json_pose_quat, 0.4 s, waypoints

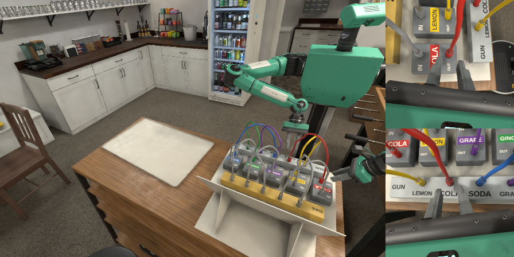R 530 -115 115, 61 10 -79, 16 -99 1, 27. L 648 69 115, -9 -60 -79, -99 17 -1, 27. Base. Camera 1406 -143 775, -70 -43 -57, -50 87 -5
{"right": {"position": [0.530, -0.115, 0.115], "rotation": [0.024, -0.943, -0.079, -0.323], "gripper": 0.027}, "left": {"position": [0.648, 0.069, 0.115], "rotation": [0.243, 0.610, -0.723, 0.213], "gripper": 0.027}, "base": [0.000, 0.000, 0.000]}

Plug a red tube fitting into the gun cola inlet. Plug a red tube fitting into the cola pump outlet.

{"right": {"position": [0.521, -0.116, 0.261], "rotation": [0.023, -0.943, -0.079, -0.323]}, "left": {"position": [0.651, 0.079, 0.262]}}
